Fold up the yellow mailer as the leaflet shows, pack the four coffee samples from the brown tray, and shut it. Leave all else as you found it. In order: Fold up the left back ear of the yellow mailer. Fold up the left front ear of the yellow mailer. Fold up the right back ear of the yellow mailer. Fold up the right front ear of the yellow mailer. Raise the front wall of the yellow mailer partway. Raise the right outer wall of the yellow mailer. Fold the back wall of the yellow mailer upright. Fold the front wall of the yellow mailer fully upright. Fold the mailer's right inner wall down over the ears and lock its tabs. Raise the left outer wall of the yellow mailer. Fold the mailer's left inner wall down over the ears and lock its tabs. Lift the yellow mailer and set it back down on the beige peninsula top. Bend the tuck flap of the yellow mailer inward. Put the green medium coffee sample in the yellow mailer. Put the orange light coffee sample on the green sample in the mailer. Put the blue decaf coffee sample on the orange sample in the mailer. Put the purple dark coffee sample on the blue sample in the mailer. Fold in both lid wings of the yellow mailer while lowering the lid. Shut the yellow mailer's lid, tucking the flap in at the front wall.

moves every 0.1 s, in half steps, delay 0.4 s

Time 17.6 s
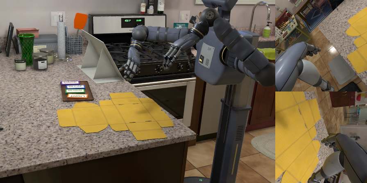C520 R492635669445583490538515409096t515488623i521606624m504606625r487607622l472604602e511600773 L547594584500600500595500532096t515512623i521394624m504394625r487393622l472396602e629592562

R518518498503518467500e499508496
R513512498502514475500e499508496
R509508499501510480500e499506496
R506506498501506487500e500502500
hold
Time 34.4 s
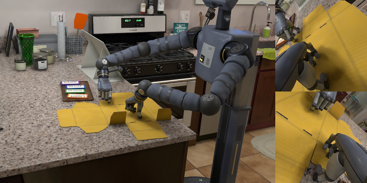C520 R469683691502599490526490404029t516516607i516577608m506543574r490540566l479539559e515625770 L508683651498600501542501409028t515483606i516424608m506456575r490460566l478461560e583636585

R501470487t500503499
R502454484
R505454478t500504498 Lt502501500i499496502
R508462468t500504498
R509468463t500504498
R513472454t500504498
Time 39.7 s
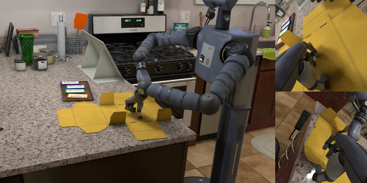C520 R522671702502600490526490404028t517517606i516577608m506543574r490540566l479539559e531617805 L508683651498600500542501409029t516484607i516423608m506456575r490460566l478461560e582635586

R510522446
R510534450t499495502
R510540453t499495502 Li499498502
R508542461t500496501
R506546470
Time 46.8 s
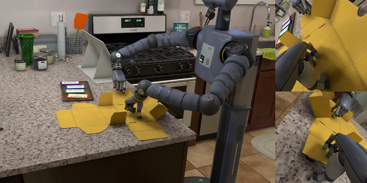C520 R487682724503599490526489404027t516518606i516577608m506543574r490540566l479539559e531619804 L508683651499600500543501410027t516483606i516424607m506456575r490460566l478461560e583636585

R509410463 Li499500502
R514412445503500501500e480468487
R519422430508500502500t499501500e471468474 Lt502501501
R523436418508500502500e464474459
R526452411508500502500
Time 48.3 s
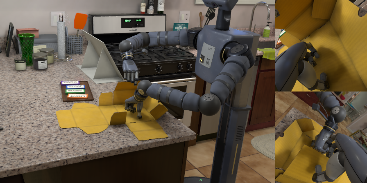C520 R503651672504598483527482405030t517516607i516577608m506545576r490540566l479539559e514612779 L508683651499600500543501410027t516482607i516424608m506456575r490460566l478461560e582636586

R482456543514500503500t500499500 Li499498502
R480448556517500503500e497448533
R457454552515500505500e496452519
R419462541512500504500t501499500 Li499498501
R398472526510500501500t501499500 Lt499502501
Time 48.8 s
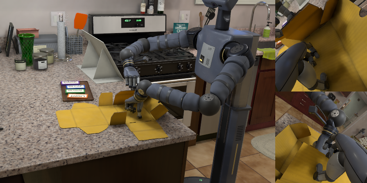C520 R505654665508596473525472408026t515519606i516577608m506544574r490540566l479539559e514620774 L508683651499600500543501410027t516483607i516424608m506456575r490460566l478461560e583636585

R398484512510500501500 Lt499502501i500497501
R408500498508502505500
R416514485503506508500e489490457
R421532475499510510500 Lt499502501
R424552471498512511500
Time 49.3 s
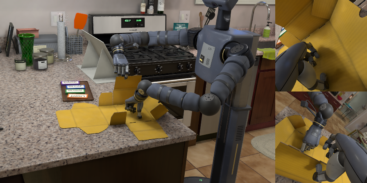C520 R488643677505599484526483405027t516518606i516577608m506544574r490540566l479539559e513610777 L508683651499600500543501410027t515483607i516424607m506456575r490460566l478461560e583636585

R427574464498514511500
R428592459498514511500
R444580465499510510500
R474542481 Lt499503501i499498502
R492510495499502503500
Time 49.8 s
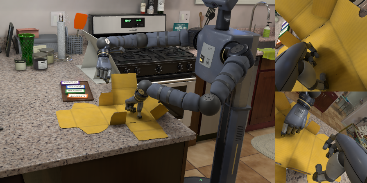C520 R466651672496599485519486403027t516518606i516577608m506544574r490540566l479539559e510610763 L508683651499600500543501410027t515482607i516423607m506456575r490460566l478461560e583636585

hold
R497504499
hold
hold
R495506496
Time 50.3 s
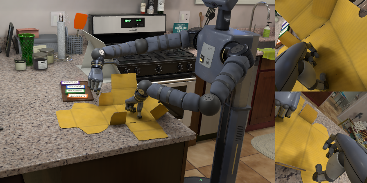C520 R457663667490598485514486402027t516518606i516577608m506544574r490540566l479539559e510616752 L508683651499600500543501410027t514482607i516423607m506456575r490460566l478461560e582636585

R492506495 Li499498502
hold
hold
hold
R493536493500498500500
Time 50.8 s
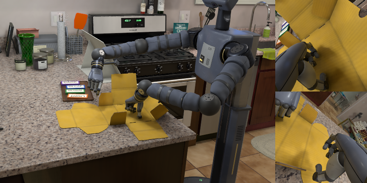C520 R456664667490598485514486402027t516518606i516577608m506544574r490540566l479539559e510617752 L508683651499600500543501410028t514483607i516424607m506456575r490460566l478461560e582636585

R492564488500496500500
R497562488500496500500
R502542492500496500500 Li499497502
R514530503e503510515
R525514510498498501500e500506543 Le503502501
R529488512496498505500
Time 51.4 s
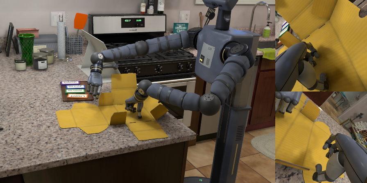C520 R456670665490598484516486402027t516518606i516577608m506544574r490540566l479539559e511620748 L508683651499600500543501410028t514483607i516424607m506456575r490460566l478461560e583636585

R530468509494496506500
R535462510494494506500
R541464511494494506500t506498501
R545468511493496507500
R549476513491496508500t507498501
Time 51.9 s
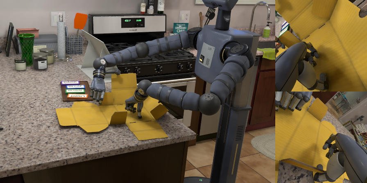C520 R460675666488598483519485403027t513518606i516577608m506544574r490540566l479539559e512622754 L508683651499600500543501410028t514483607i516424607m506456575r490460566l478461560e582635585

R554484517489498509500e515498567
R557492518489498512500t508499500e518498567 Lt500503500
R553500515488500510500
R546510513488502508500t509499500 Lt501503500
R540516510490502507500 Lt501503501
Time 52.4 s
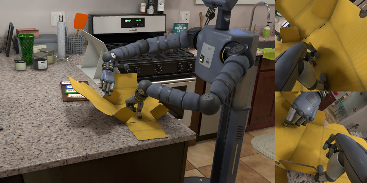C520 R471664669481595475526481405028t512517607i516577608m506544574r490540566l479539559e513621769 L508683651499600500543501410028t514483607i516424607m506456575r490460566l478461560e582635585

R534518509492502505500t508499500
R520518506494502502500 Lt502503501
R506516501497502499500t506499500l500499501 Li499497502
Lt503504500
hold
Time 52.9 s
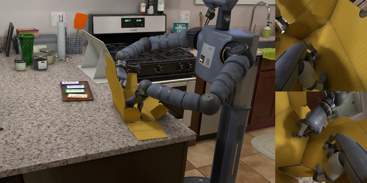C520 R484661673470589466529475408028t516517607i516577608m506544574r490540566l479539559e518621783 L508683651499600500543501410028t514482606i516424607m506456575r490460566l478461560e582635585

Rt504498500 L501520494t503499501i500502502
Rl501500500 L506488494498498497500t503490500i501510501
Rt503498500 L509452492495498496500t502493499i501507498m500500498r500500499l501500499
L510422489t501486495i502514493m500500497r500500497l501500497
Rt502498500l500501500 L518418484497500499500t502482493i503517491m500500497
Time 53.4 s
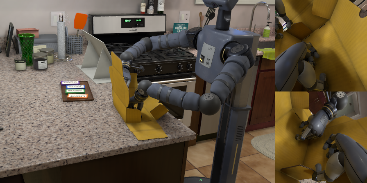C520 R487662673468588464529473408027t518518606i516577608m506544574r490540566l479539560e519621786 L508683651499600500543501410028t514483606i516424607m506456575r490460566l478461560e582635585

L533426466499504503500t500503501i500501502m500500501r500500501l500500501
L550436448502508506500t500505503
Rt502497501 L576460441502508506500i499496504l500500501e585468444
L595482448499506506500t501495499i501507498m500500498r500500498l500500498
L578496470t500499500i500501500m500500501r500500501l501500500
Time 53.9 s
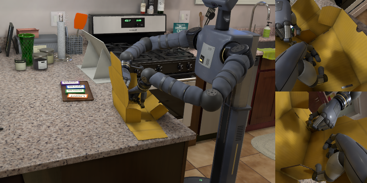C520 R487661673468588465529474408027t518518606i516577608m506544574r490540566l479539560e519621786 L513667648500600497543498410000t518464602i519442601m506456572r490460564l479461557e583629581

Rt502498500 L548508493498502501500t500501501i499496502m500500501r500500501l500500501
Rl499500500 L519530507
L505544511
L500532507i500499500
Rl500499500
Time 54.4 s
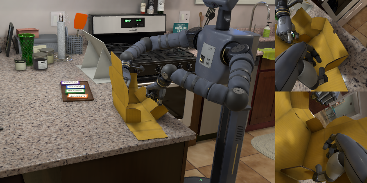C520 R487661673468588465529474408029t516516607i516577608m506544574r490540566l479539560e519621786 L533659636493600497539500408006t518469605i518439606m506457573r490460565l479461559e604621568

hold
Rt502499500 L497502499
Rl501500500 Lt500496500i500504500
Lt500495500i500505500
Li500505500
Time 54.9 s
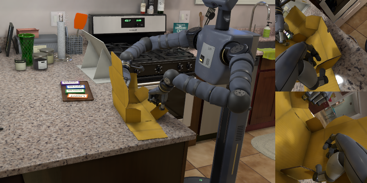C520 R487661673468588465528474408028t516517607i516577608m506544574r490540566l478539560e519621786 L535666637494600497538500408011t517472607i518434608m506456574r490460566l478461560e607623568

Li501505500
Lt500499500i501505500
Lt500499500i501505500
Lt500497500i500505500
Lt500497500i500505500
Rt503498500l500501500 Lt500496500i500505500
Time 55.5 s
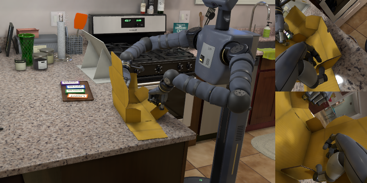C520 R487662673468588465528474408028t516517606i516577608m506544574r490540566l479539560e519621786 L535666637494600497538500408004t517467607i518440608m506456574r490460566l478461560e607623568

hold
Lt500501499i500501499
Lt501494496i502507495m500500499r500500498l501500499
Lt502487491i503513490m500500497r500500497l501500497
Lt503482488i504517487
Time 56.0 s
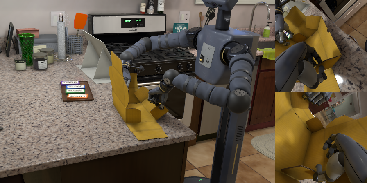C520 R487662673468588465529474408028t516517606i516577608m506544574r490540566l479539560e519621786 L535666637494600497538500408000t517464607i519447609m506456574r490460566l478461560e607623568

Lt502483489m500500497r500500497l501500497
Rl500499500 Lt503482489i504518487m500500497r500500497
Lt503482489m500500497l501500498
Lm500500497r500500497l500500498
Lm500500497l500500498
L496502498500498500500
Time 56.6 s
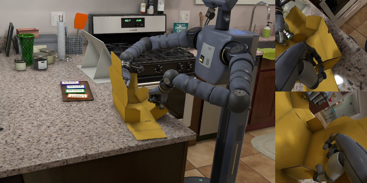C520 R487662673468588465528474408028t516517606i516577608m506544574r490540566l479540560e519621786 L535666637494600497538500407000t517462605i519448608m506456571r490460563l479461557e607623568

L480502494503490505500m500500497r500499498l500499498
L462504489505480508500
L454510487505474511500
R497516499 L455516489503474512500m500499498r499499498l500499499
L457524490502474511500
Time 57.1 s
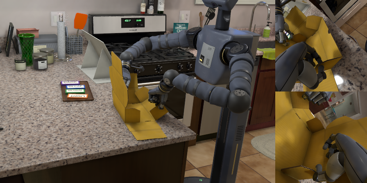C520 R487662673468588465528474408028t516517606i516577608m506544574r490540566l479539560e519621786 L534666637493600497538500408000t517462606i519448608m507456566r490460559l479461554e607624568

Rl500501500 L457530490502474511500
L461536492505474508500i504518485r500498499l500499499
L468538495509474506500
Rt504497501 L479530497518486491500
L488520500525500476500
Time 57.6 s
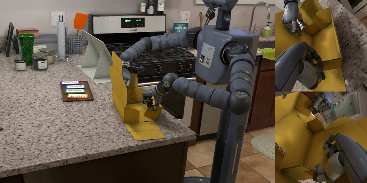C520 R487662673468588465529474408028t516517606i516577608m506544574r490540566l479539560e519621786 L524667634484599499557509418000t515462605i519448609m507455563r490459557l478459552e608626569

L493516507521510477500
Rt504498500 L493516512512516485500
Rl500500501 L495514510506512491500
Rt504499500 Lt509482489i504517486
Rl500499500
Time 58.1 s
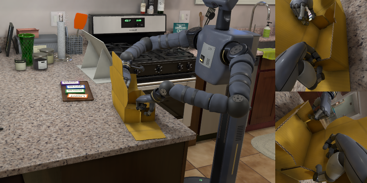C520 R487662673468588465529474408029t516517607i516577608m506544574r490540566l479539559e519621786 L517673633487599510569516429000t513463605i520449608m507455563r490457556l478458551e607630571

Rl500499500
Rt504499500
R501510502498500494500
R530478506499498484500
R558440515499494472500
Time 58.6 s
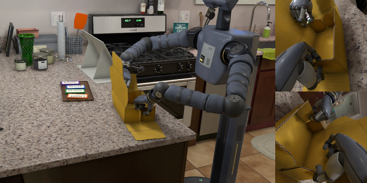C520 R487662673468588465529474408028t516517607i516577608m506544574r490540566l479539560e519621786 L517673635494599516564516425000t513463605i519449608m507455563r490457556l478458550e604631572

R545416540496492472500t499501500 Lt510481489
R518418567494492473500t497501500e522468552
R489428593494492473500
R469442609494492476500
R463470612494494480500
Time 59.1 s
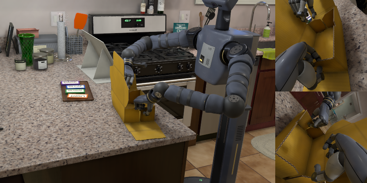C520 R494656675478591464528470409029t519516607i516577608m506544574r490540566l479539560e520619789 L517673635493599516564516425000t513463605i519449608m507455563r490457556l478458550e604631572

R466500608496496486500
R466524606495496492500 Lt511481489
R466544606496496493500e536500536
R463566608496498493500e529506526
R462578599496498493500e519510514
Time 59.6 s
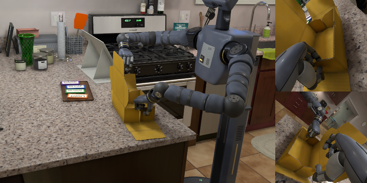C520 R494638700501591458526459412028t517517607i516577608m506544574r490540566l479539560e529614804 L517673635493599516564516425000t513463605i519449608m507455563r490457556l478458550e604630572

R476554561e507510503
R489520519
R496504498502500499500
hold
Lt512481489i504517487
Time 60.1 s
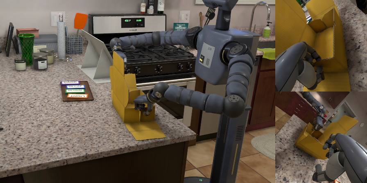C520 R486652728508588453525453415028t517517607i516577608m506544574r490540566l479539560e538615812 L517673635493599516564516425000t513463605i519449608m507455563r490457556l478458550e604631572

R497502499
Rt500499503i500502505m500500504r500500501
Rt501492511i500511513m499501518r500497509l500500502 L499516503
Rt501482516i502521516m498520540r498509538l501500523
Rt498475512i503523510m498550544r496543554l497521545
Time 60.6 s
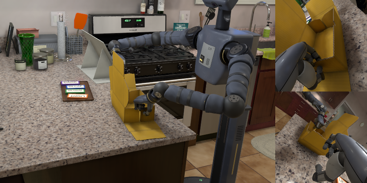C520 R485654731508588453525453415028t517517607i516577608m506544574r490540566l479539560e538616812 L517673635493599516564516425000t513463605i519449608m507455563r490457556l478458550e603630572

Rt499479505i505513504m499559531r496561544l492556541
Rt499490501m500543511r499553518l492559520
Rt499496499i502503499m500520500l496544498
Rm500506499r501514497l500517495
R498504497t499506501i500498500m500498499r500502498l501491503
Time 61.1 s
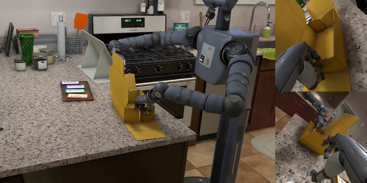C520 R485654731508588454525453415066t517499623i518599625m504562615r489548605l480539585e538616812 L517673635493599516564516425000t513463606i519449608m507455563r490457556l478458550e603630572

R505512478500506500500t500515501i500490500m500488500r500491499l501493504
R514520452500514500500t500516501m500488500l500490504
R517508439502508499500t500513500i500493499m500488500r500488500l500490500
R515488435503498501500t500512500i500492499m500488500r500488500
R514480434503492501500t500507500i500489500m500488500r500488500l500498499
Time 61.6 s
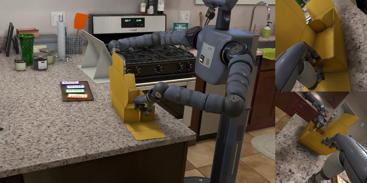C520 R485654731508588453525453415096t515490623i521601626m504605625r487604622l472599605e538616812 L517673635493599516564516425000t513463606i519449608m507455563r490457556l478458550e603630572

R516482432502492499500t500506500i500488500m500489500r500490500l499499500e473502473
R517490431502492499500t500504500i500495500m500495500r500495500e470502469
R517500431502494499500i500496500m500496500r500497500l500498500e470506465
R517510434503496498500t500503500m500499500
R514516438505494497500t501512498i500492499m500496499
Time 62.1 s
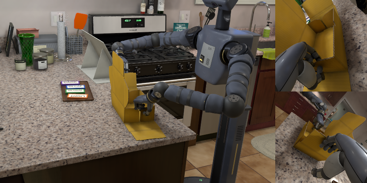C520 R490654715507589455523455414059t515511624i521586625m504585625r487584622l473581609e535618809 L517673635493599516564516425000t513463606i519449608m507455563r490457556l478458550e603630572

R513522446505494497500t501522496i500487498m500494499
R511528455505496497500t500498500i500501500m500501500
R508528461m500503501
R509526466503500501500t499487502i500509501m500506502
R509522466508500502500i500509502m500505502
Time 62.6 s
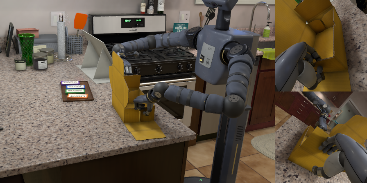C520 R495654697511590458527457414044t515518624i521577625m504577625r488578622l472580609e527620799 L517673635493599516564516425000t513463606i519449608m507455563r490457556l478458550e603630572

R509516466518500505500i501506501
R507520474528500510500i500501500e473470470
R502532484539500513500i500499499m499502500e470462465
R501538490539500513500i500498500m499501500e472466461
R499540491537500512500i500499500
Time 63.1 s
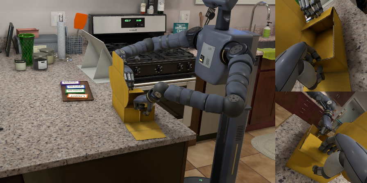C520 R498660687513592463529460413046t515516624i521578625m504577625r488578622l472581609e523623792 L517673635493599516564516425000t513463606i519449608m507455563r490457556l478458550e603631572

R499536491537500512500r500499500l500498500
R498532494534500511500t501507500i500497500m501498500r500496500l500495500
R498520497522500507500t501509499m501497499
Rt501509499i500496500r500497500
Rt500511498i500496499m500497499r500498500l500498500
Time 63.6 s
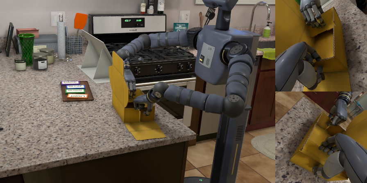C520 R499667683502600494531493405050t515515624i521578625m503581626r488578622l472581609e516615782 L517673635494599516564516425000t513463606i519449608m507455563r490457556l478458550e603630572

Rt500508499i500497499r500498500
Rt500505500i500498500m500499500
hold
R496506498497500499500t501514498i500494500m500498500
R497510502496500498500t501516497i500494499
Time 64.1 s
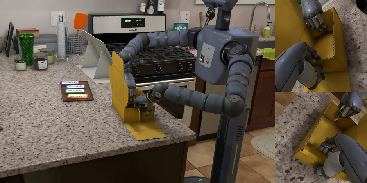C520 R499671684497599511531511406044t515517624i521576625m504577625r488574622l472575609e513612775 L517673635494599516564516425000t513463606i519449608m507455563r490457556l478458550e603631572

R496512505493500497500t501519497i500493499m500496500r500498500l500498500
R495512503493500497500t501518497i500492499m500496500r500497500l500497500
R497508502t502517496i499491498m500496499
R497504499496500498500t502517496i499491498m500496499r500497500l500497500
R497502499493498497500t502517496i500491498m500496499r500497500l500497500
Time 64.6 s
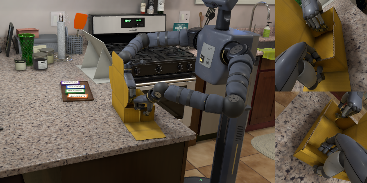C520 R499672684497599510531510405040t515519624i521573625m504575625r488573622l472575609e513613776 L517673635494599516564516425000t513463606i519449608m507455563r490457556l478458550e603631572

R497500499t502518496
R498500501496500498500t501519495i500493499m500497500r500498500l500498500
R499500498496500498500t501519495i499493499m500496500r500497500l500497500
R499498498494500499500t502519494i499492498m500496500r500497500
R499498498493500497500t502520493i500491497m500495499r500496500l501496500
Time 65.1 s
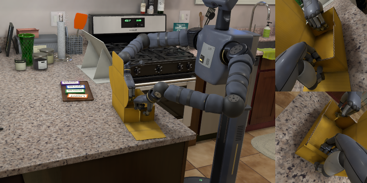C520 R498673686498600506531507405025t515527623i521566624m504569624r488568622l472570609e514614779 L517673635494599516564516425000t513463606i519449608m507455563r490457556l478458550e603631572

R499498498t502521492i500491497m500496499r500496500l501496500
R499496498496500498500t503521492i500491497m500496499
R498496497494498499500t503520493i500492498m500497500r500498500l500498500
R498496497t503520492i500491497m500497499r500498500l500498500
R499496496496500498500t503521491i499489496m500496499r500497500l500497500
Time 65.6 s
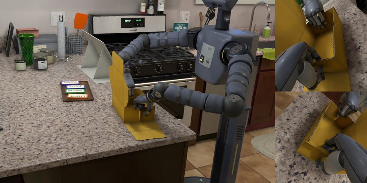C520 R498673688499600503531504405012t515535622i520560623m504563623r488564622l472566609e515615781 L517673635494599516564516425000t513463606i519449608m507455563r490457556l478458550e603631572

Rt502522490i499487495m500495499r500497500l500497500
Rt503524489i499486495
Rt503525488i500485494m500495498r500495498l500498500
Rt503525489i500486495m500495498r500495498 Lt510483490i503514489
R499498496503500486500t502521492i500488496m500496499 Lt505493497i501506496
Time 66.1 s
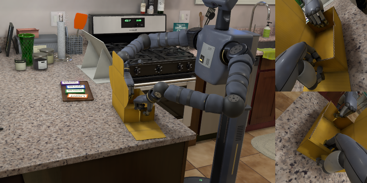C520 R498673689500600501531501405004t515539622i521558623m504559623r488560622l473562609e516615782 L517673635494599516564516425000t513463606i519449608m507455563r490457556l478458550e603630572

R501500497509500470500t502518493i499491497m501497499r501497499 L501514502t500501500i500499500
R501502497512498463500t502516494 Lt500502500i500498500
R499504498511500462500t501514495i499491497m500498499r501498499 L500508500t500504501i500497501
R497504499511500462500t501513495i499492497e488510453 L500474500t500505501i500496500
R496508501512500463500t501512495r500499500 L499430498501504497500t501510500i498487500m500501505r500502503l501502502
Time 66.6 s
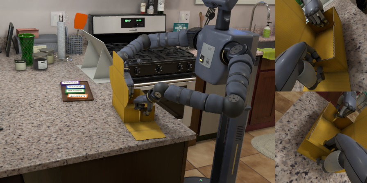C520 R498672689507600503531501405004t515539623i522557624m504558624r487558621l473559609e516616781 L517673635494599516564516425000t513463606i519449608m507455563r490457556l478458550e603631572

R497510499510500475500t501512496 L500426471496520501500t501515501i497480499m500502508r500501503l501502505
R500514500506500487500t500511496i500492497 L506454432489540502500t501516502i497481500m500502508r500502506l500501504
R501522502503500493500t500510496 L511480407491546504500t501509500i498488499m500500506r500500504l500501506
R501530502503500493500 L514496398492540503500t502502499m500499504r500501503e506480491
R499542503505502492500 L516522401496524501500r500500502l501501504
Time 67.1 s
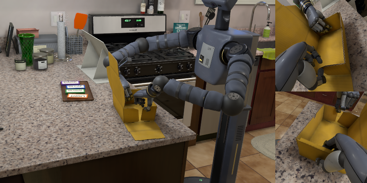C520 R499673689540591513532500405004t515539623i520558625m504558623r488558621l473559609e513618770 L516663634495599516562515423009t513472606i518439608m507456565r490458557l479459551e602628571

R499552503505502492500t501513496i500495499m500500501r500498499 L519548409r500500502
R499552506i500496499 L521578415r500500502
L519598423r500500502
L509576448
R503546508508502483500 L499532479r500501501
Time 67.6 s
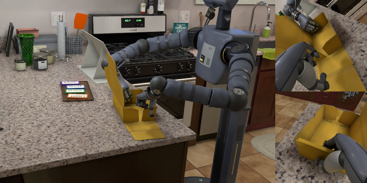C520 R499674688543589514532499405005t516537623i521556624m504557623r488557621l472558609e512620765 L521662609496599510535511407028t516482606i516423607m507456574r490459563l479461559e604622569

Lr500501501
hold
L492504498
hold
L491504497
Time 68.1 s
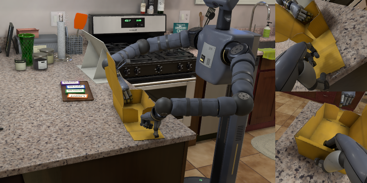C520 R499675688540591513533499406005t518537623i521557624m504558624r488556621l472558609e513620766 L526677595496599510535511407028t516482606i516423607m507456574r490459566l479461559e610627569

L488506496
hold
L489506498
hold
hold
R503548508
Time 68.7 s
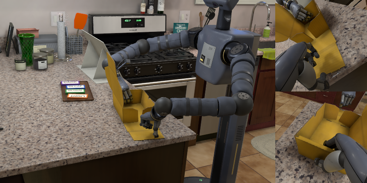C520 R499675688540591513533499406005t518537623i521557625m504558624r488556621l472558609e512620766 L526678595496599510535511407028t516482606i516423607m507456574r490460566l479461559e609627569

R503552508
hold
hold
hold
R503554508
